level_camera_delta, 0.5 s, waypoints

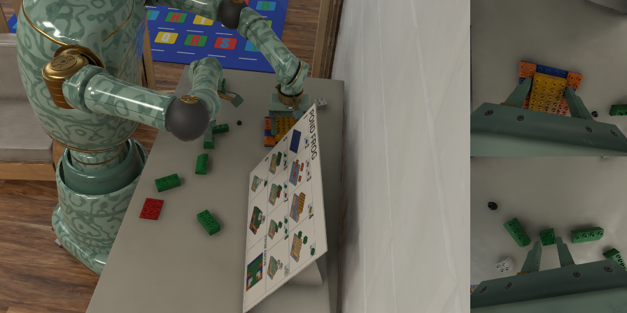R -77 1000 1075, 0 100 -1, 1 -1 -100, 30. L 151 1012 1099, 1 100 1, -100 1 5, 68. Base. Camera 1790, 0 71 70, 100 0 0

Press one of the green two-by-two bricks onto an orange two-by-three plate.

R500500500500500500500 L505474520499508500500 B500500500
